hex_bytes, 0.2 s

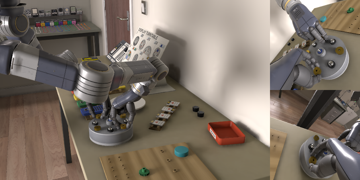R -52 532 1024, 0 100 1, -99 0 12, 16, tips 16 32 124, 24 64 126, 6 62 124, -10 43 56, -22 42 51. L -151 531 1110, 0 100 -1, -99 1 12, 17, tips 15 -30 124, 24 -62 126, 6 -62 125, -10 -42 57, -22 -42 52. Base. Camera 596, -1 36 93, 100 2 0

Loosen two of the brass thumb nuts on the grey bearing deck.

7FF8068087F77FD4C9FD98008008008008008008008008008008008008008008007FF8077FE7F08044C3F9180080C8028008008008008008008018098147FE7FE80E800800800
